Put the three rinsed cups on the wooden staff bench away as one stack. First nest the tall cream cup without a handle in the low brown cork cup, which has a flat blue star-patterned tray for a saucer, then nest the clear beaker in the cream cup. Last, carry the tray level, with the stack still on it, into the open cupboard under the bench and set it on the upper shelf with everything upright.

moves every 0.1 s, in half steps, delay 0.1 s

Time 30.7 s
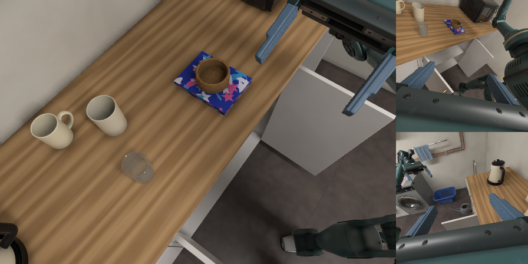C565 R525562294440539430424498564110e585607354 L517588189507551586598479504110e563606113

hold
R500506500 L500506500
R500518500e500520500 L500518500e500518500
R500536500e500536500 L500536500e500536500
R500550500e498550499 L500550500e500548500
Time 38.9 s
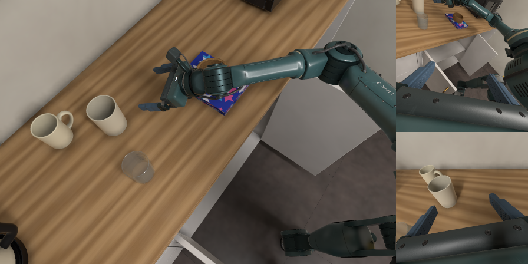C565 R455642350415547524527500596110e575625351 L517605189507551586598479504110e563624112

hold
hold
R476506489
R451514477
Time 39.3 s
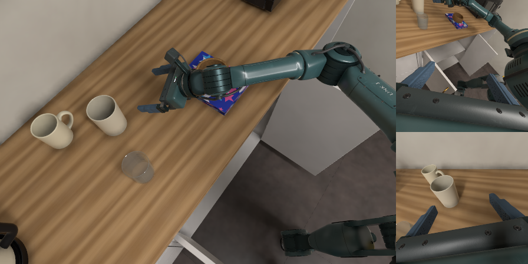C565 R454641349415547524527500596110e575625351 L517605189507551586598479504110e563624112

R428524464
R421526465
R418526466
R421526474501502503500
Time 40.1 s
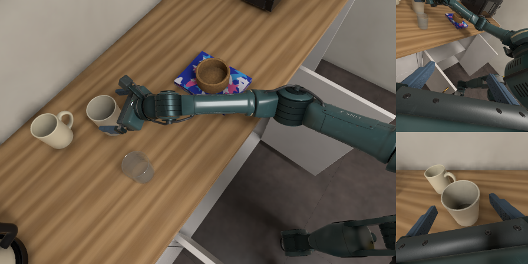C565 R424652340415547524527500596110e548635329 L517605189507551585598479504110e563624112

R449528517
R460520514
R478512511
hold
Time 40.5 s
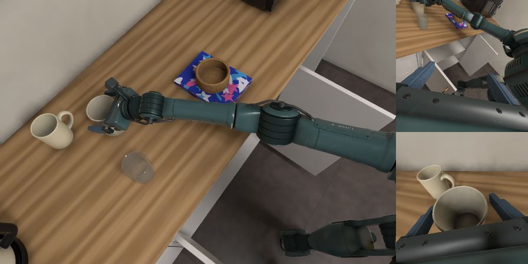C565 R414658343415547523527501596110e536630314 L517605189507551585598479504110e563624112

hold
hold
hold
hold
R501500503500500500466
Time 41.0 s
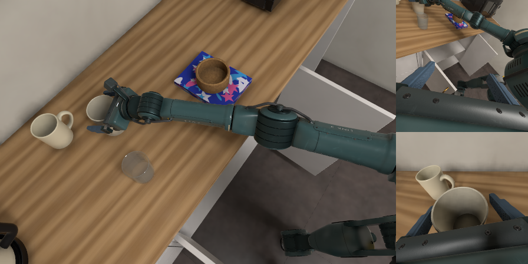C565 R414658343415547524527501596110e534628311 L517605189507551586598479504110e563624112

hold
hold
hold
hold
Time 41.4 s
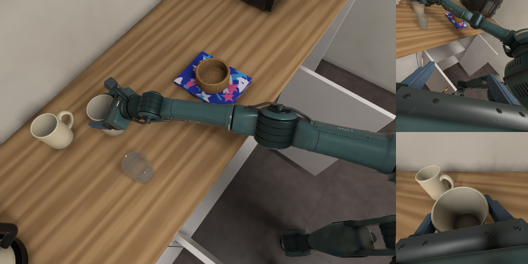C565 R414658343415547523527501596084e534627311 L517605189507551586598479504110e563624112

hold
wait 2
R502478501
R507452504500502500500
R511422504500504500500
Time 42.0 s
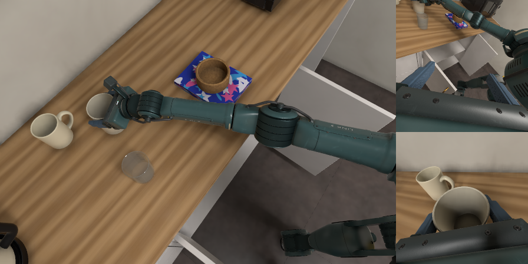C565 R414655344415547524527500596084e534628312 L517605189508551586598479504110e563624113

R518406508500504500500
R531402515500508500500
R549410523500512500500
R571432533500516500500
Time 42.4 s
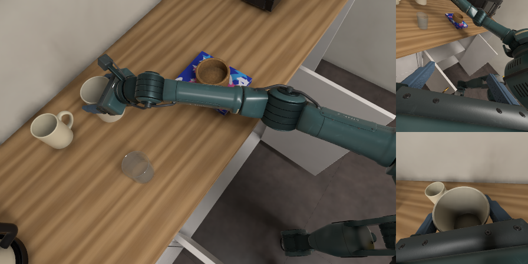C565 R420637346416547528532500595084e538625321 L517605189508551586598479504110e563624113

R587456542500520500500
R597478547500522500500
R601490549500524500500
R602498550500524500500
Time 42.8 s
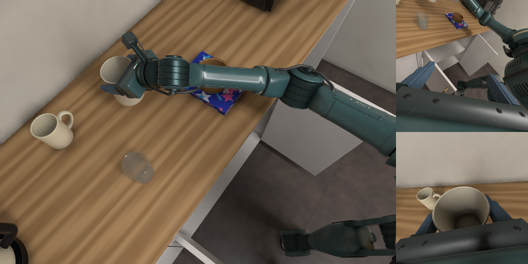C565 R438628355421547540545500589084e551626336 L517605189508551586598479504110e563624113

R602500550500524500500
R604506551498524499500
R604512551498526499500
R602518550500526500500
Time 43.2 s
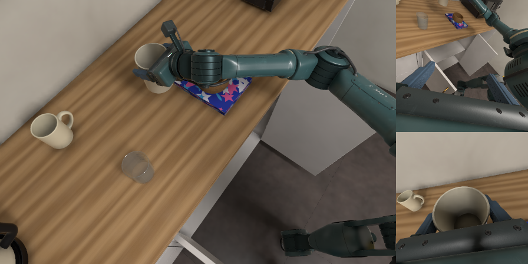C565 R459629365429547553560500580084e567624348 L517605189508551586598479504110e563624113

R602522550500524500500
R603524549498524499500
R602526548498524499500
R594526545498522499500
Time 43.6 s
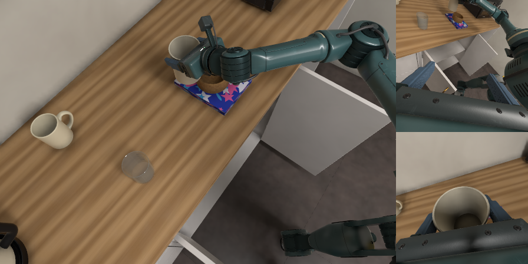C565 R480633375439546565573500568084e585614355 L517605190508551586598479504110e563624113

R584524542498520499500
R565518532498516499500e543462501
R546512521500510500500
R524504511500506500500
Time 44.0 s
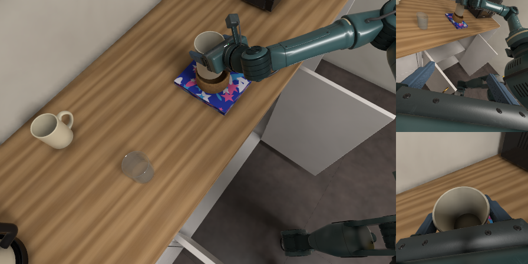C565 R496637383448547572581501558084e597602357 L517605189508551586598479504110e563624113

hold
R500500500
hold
hold
R498504499
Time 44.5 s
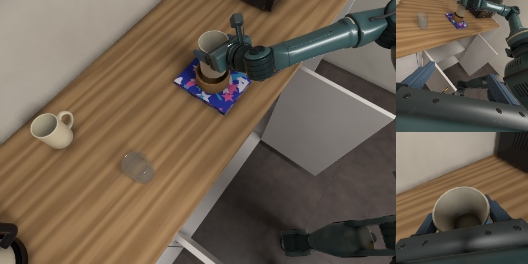C565 R498638384449547572582501557084e599601357 L517605190508551586598479504110e563624113

R497508496
R497510496
R499510497
R499512497
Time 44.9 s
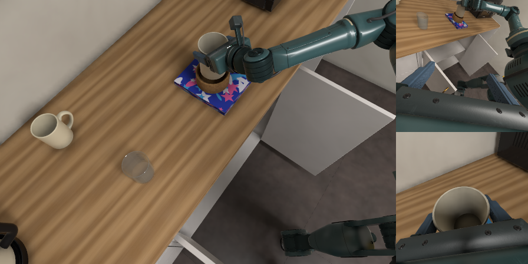C565 R497639383449547572582501557084e598601357 L517605189507551586598479504110e563624112

R499512497
R500512500
R500512500
R500512500
